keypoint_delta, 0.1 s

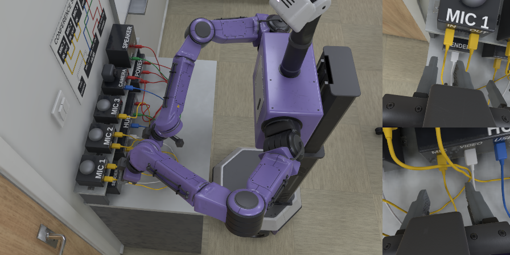R -192 1182 614, -50 86 4, 9 0 100, 60. L -244 1085 447, -49 87 5, 9 0 100, 29. Base. Camera 1271, -1 86 51, 100 1 0

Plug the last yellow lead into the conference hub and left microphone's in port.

R516485505 L520499490501499524497500475 B500500500
